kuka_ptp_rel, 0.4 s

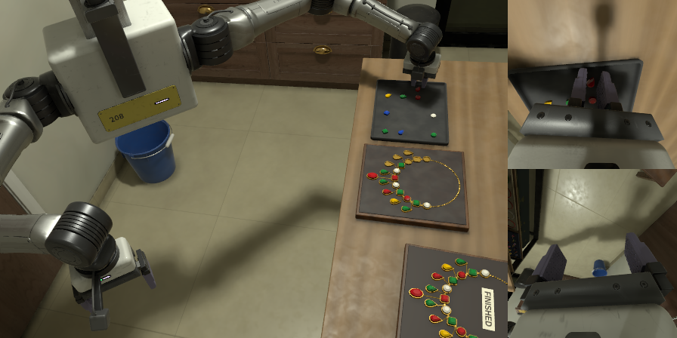R joints 96 28 -80 79 -88 104 -128, 603 -151 1054, 0 0 -100, 0 -100 0, 94. L joints 93 107 -110 78 78 -76 103, 191 817 835, -16 20 -97, 79 62 0, 20. Torso joints 252. Camera 1068 -1 1742, -65 18 -74, 40 91 -13

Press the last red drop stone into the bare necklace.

R: PTP_REL {A1 -0.01, A2 0.02, A3 0.00, A4 0.05, A5 0.01, A6 0.00, A7 0.03}
L: PTP_REL {A1 -0.32, A2 -0.61, A3 -1.54, A4 -0.56, A5 0.59, A6 1.76, A7 0.11}
